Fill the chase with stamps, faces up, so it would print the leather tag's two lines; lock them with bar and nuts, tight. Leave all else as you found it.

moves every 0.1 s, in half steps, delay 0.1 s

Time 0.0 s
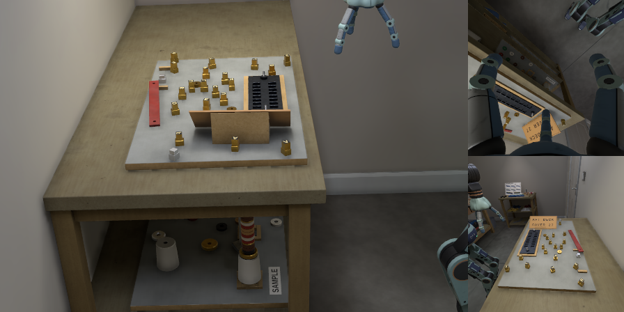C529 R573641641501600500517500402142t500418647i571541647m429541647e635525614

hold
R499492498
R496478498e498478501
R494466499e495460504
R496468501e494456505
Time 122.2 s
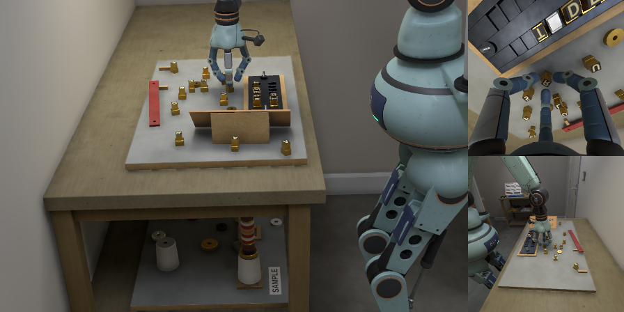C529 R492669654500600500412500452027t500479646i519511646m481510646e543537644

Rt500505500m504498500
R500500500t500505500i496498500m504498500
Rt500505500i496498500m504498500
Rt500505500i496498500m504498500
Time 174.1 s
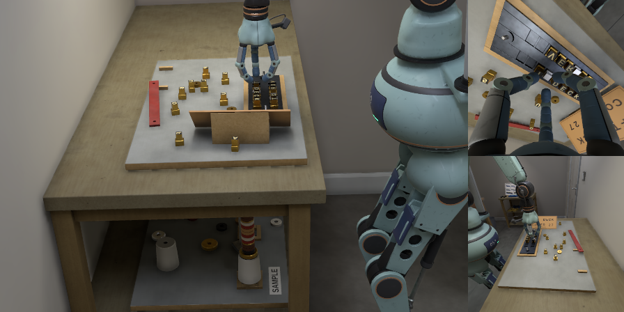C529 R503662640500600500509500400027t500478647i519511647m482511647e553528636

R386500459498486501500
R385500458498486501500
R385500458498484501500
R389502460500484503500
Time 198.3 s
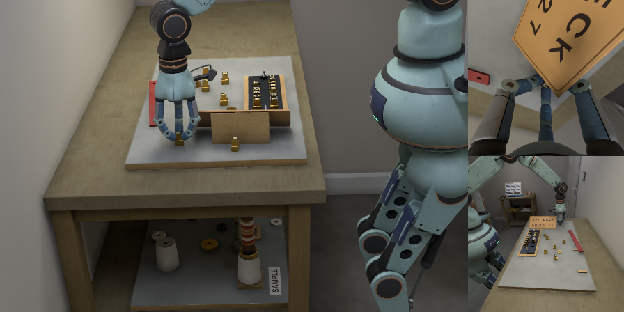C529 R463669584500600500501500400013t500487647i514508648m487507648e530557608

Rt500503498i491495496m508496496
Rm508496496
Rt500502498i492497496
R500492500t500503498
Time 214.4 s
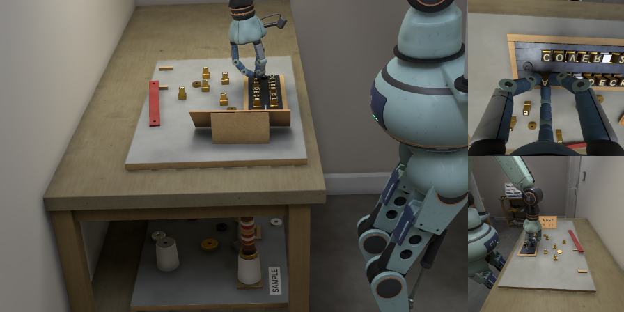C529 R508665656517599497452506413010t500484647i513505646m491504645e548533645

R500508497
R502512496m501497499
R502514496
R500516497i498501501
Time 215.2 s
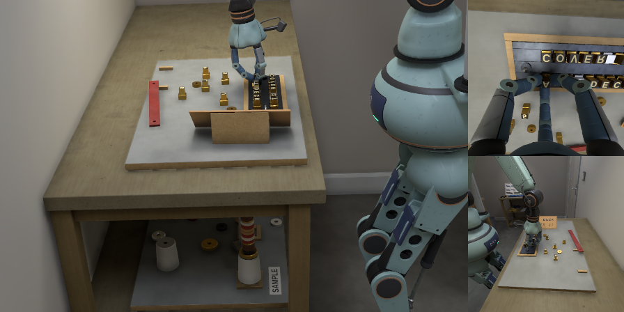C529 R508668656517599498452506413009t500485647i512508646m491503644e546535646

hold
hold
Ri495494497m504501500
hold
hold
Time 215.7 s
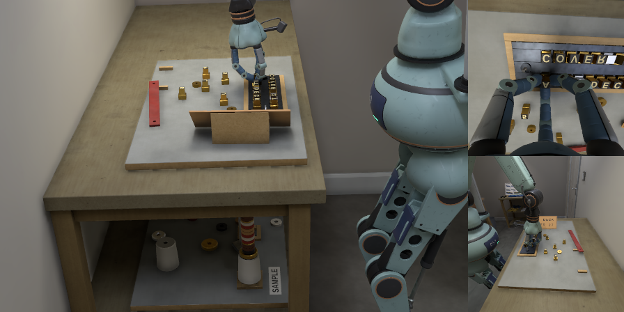C529 R508668656517599498452506413010t500485647i512507646m491504645e546535645

R502498499
R502492499
R502490499
R500488500t500503499i496496498m501501499
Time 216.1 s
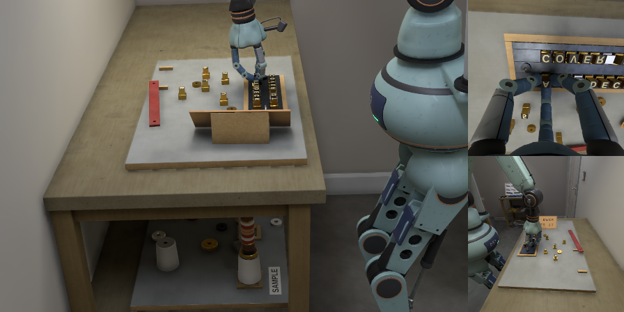C529 R508667656517599498452506413010t500485647i512507646m492505645e547534645

R500492500
Ri495495497
R500500500i494495497
hold
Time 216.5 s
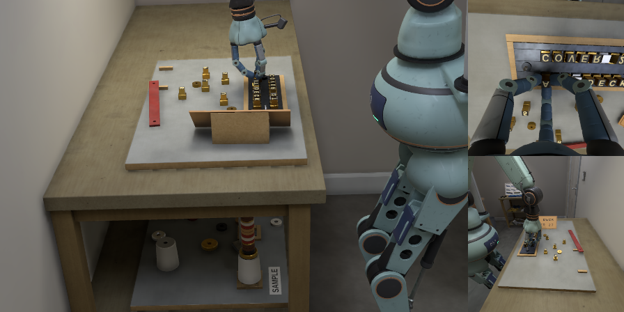C529 R508665656516599498452506413011t500484647i512507646m492506645e548533645

hold
hold
Rm500499500
hold
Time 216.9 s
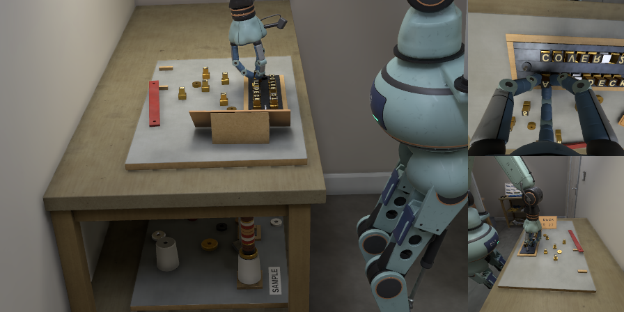C529 R508665656516599498452506413010t500484647i512507646m492506645e548533645

hold
R498502501501496507500
R498506504501494514500
R498506504502496512500
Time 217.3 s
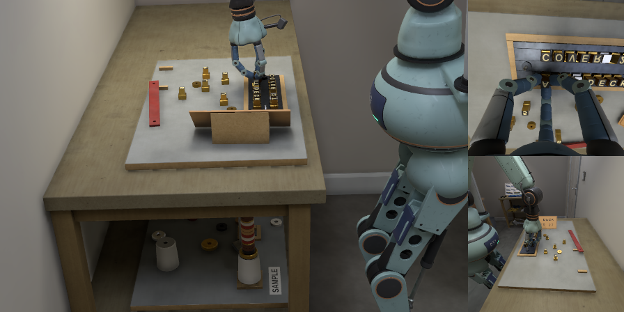C529 R508666656515599498453505412011t500484647i511507646m491506645e548533645

R498504501
hold
hold
hold
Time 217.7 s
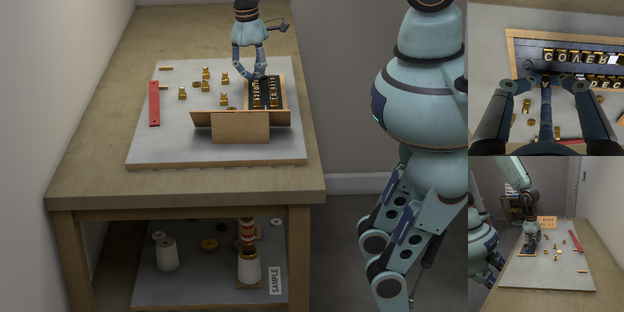C529 R507667656510600499454503411011t500484647i511507646m491505645e549532645

R500502500
R500504500
R500506500
R500508500
hold
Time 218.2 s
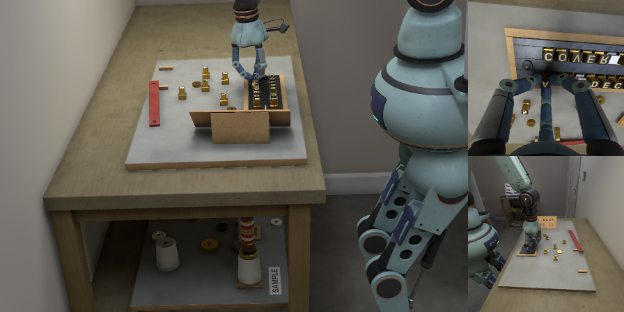C529 R507667656510600499454503411011t500484647i511507646m491505645e548533645

R500504500t500504498i496496497m501498499
hold
hold
hold
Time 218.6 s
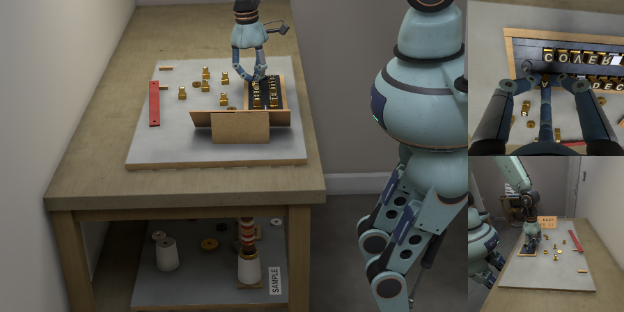C529 R507668656510600499454503411010t500484647i511507645m491505645e548533645

hold
hold
Ri497496498
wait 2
Ri496496498
R502498499
R502494499
R500490500
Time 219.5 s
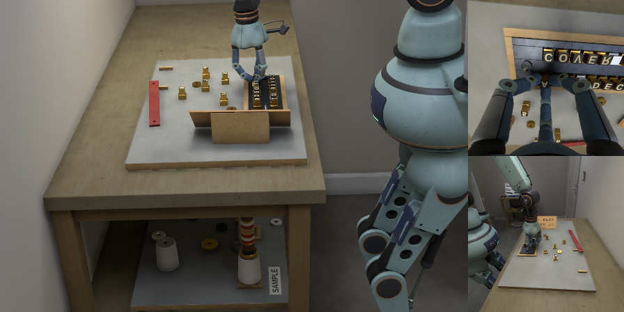C529 R508668656510600499454503411010t500484647i511507646m491504645e548533645

R500486500
R500488500
hold
hold
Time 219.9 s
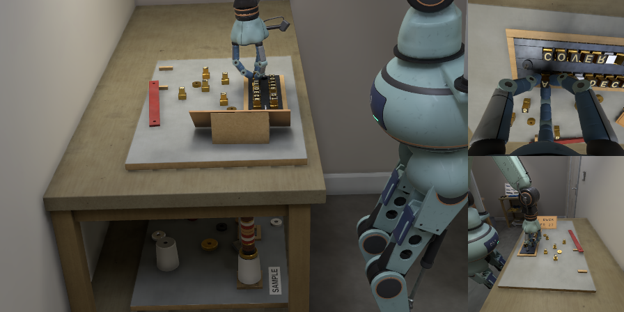C529 R508666656510600499454503411010t500484647i512507646m491504645e550532645

hold
R492500499
R483500498
R466500494503500503500
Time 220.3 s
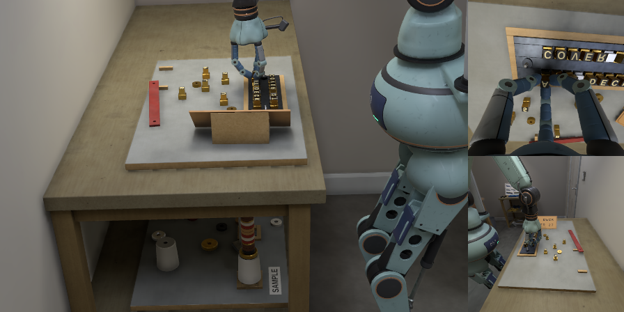C529 R506666656510600499454503411010t500484647i512507646m491504645e549532645

R451500491504500505500
R439500489505500503500
R436500488505500503500
R448500491
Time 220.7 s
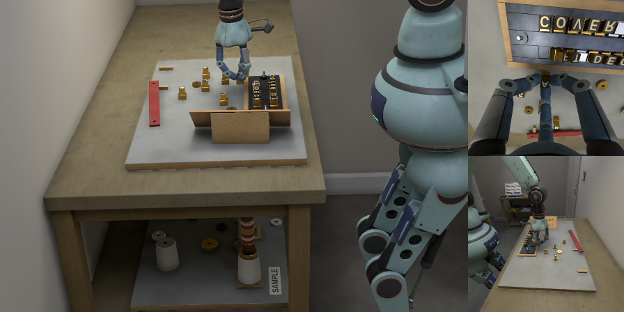C529 R494666654507600503454506411010t500484647i512507646m491504645e544536643

R464500494503500503500
R482502497
R493504498
R499504498
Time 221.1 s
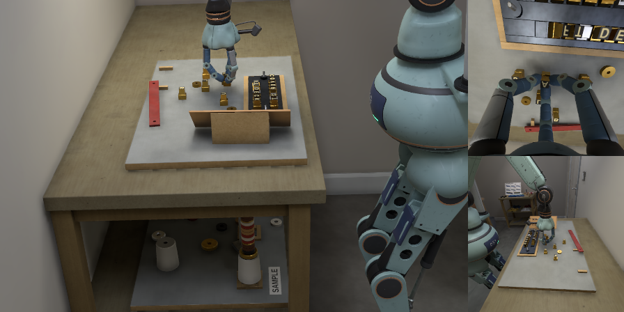C529 R489666653506600504454506411010t500484647i511507646m491504645e542538642

R500504500
R500504500
hold
hold
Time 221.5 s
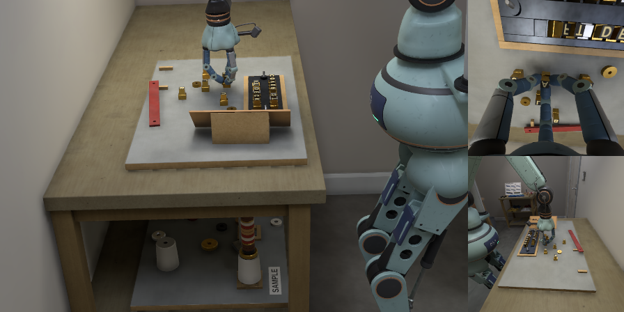C529 R489667653506600504454506411010t500484647i511507646m491504645e541539642

hold
R500506500
R501510502
R503512500
R502510499
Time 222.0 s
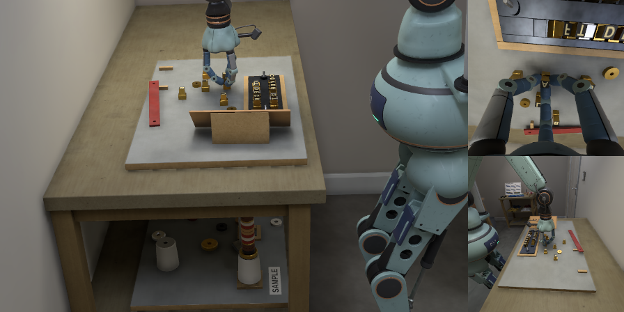C529 R489669653506600504454506411010t500484647i511507646m491504645e541540642

R500508500
R500506500
hold
hold
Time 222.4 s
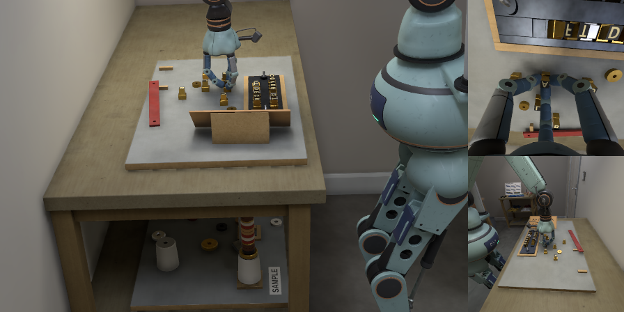C529 R489670653506600504454506411010t500484647i511507646m491504645e540541642

hold
Rt500502499i498498499m501500500
Rt500499500i499500500m501500500
Rt500498500i502501500m498501500
Rt500496500i504502500m496502500
Rt500494500i507503500m492505501
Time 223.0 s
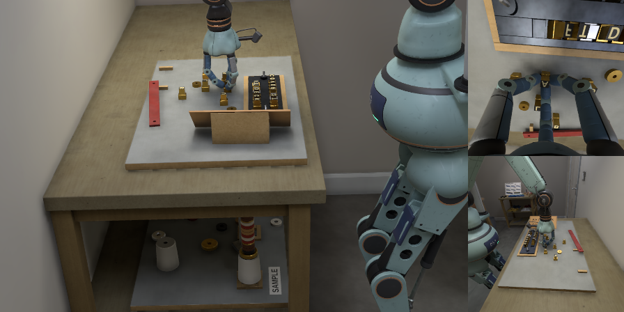C529 R489670653506600504454506411013t500482647i512508646m491505645e540540642

Rt500496499m492505501
hold
hold
Rm498502500
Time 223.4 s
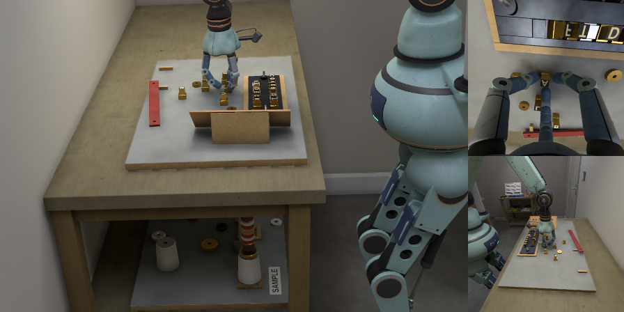C529 R489670653506600504454506411026t500477646i518510646m483510646e540540642

hold
Rt500501500m499501500
Rm499500501
hold
R500496500
R500488500
R499482498
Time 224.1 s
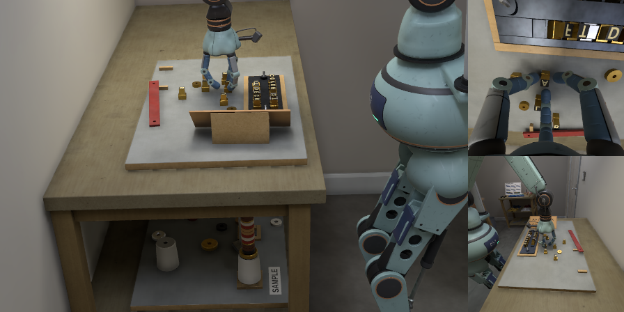C529 R489670653506600504454506411028t500478646i519511646m481511647e540540642

R499476498
R499476498
R500480500
R498488501
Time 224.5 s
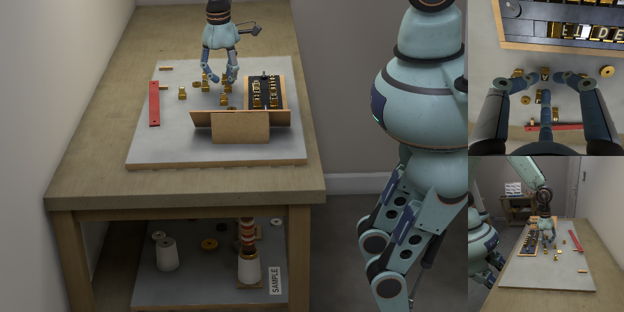C529 R489665653506600504454506411028t500478646i519511646m481511647e543537642

hold
R500500500
hold
hold
R500496500t500501500i498499500m504498499
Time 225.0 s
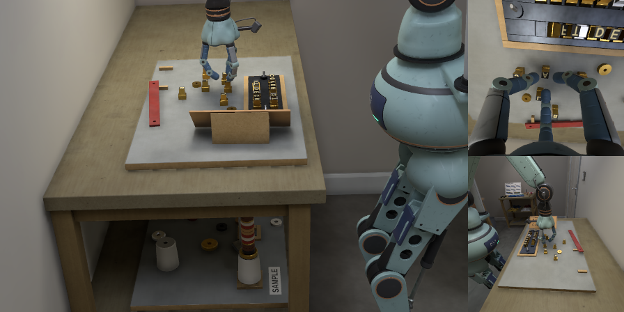C529 R489664653506600504454506411028t500478646i519511646m481511647e543537642

R500492500t500504499i494497498m507496497
R500486500t500501500i498499500m503499499
R502482499t500504499i495497498m505497498
R507484499501496502500t500499501i502501501m497502502
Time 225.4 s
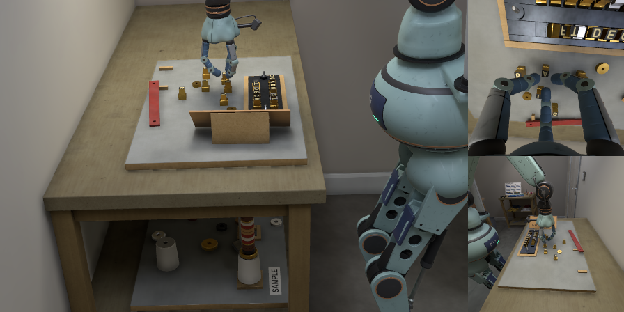C529 R489661653506600504454506411020t500481646i515509645m485508645e544536641

R516488497501488502500
R539492494504474502500
R559496490506460501500i502501501
R569500489506452501500
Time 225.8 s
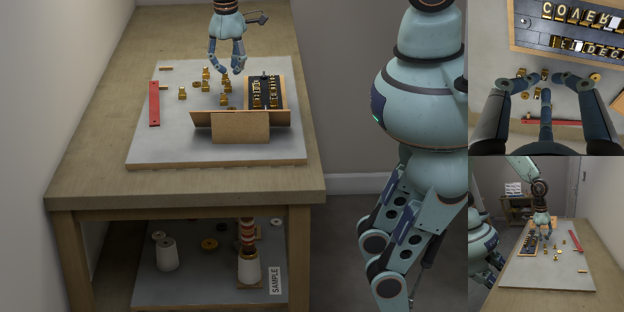C529 R495659652504600506467507406023t500480647i517510646m483510647e548532640

R569502489506452501500
R550500492506466501500
R532500494504480499500
R513500497502490499500
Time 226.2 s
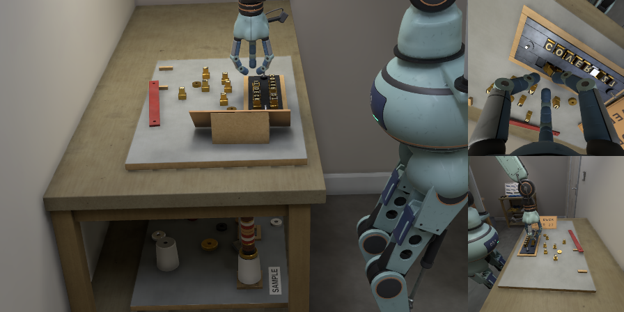C529 R508659650500599511497511401024t500480647i517510647m483510647e557526638

hold
hold
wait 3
R501506502
R503514500
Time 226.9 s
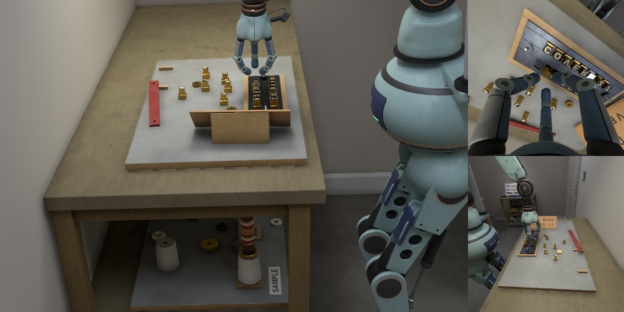C529 R508659650501599511498511401024t500480647i517510647m483510647e557526638

R503522500
R501526502
R501526502
R500522500
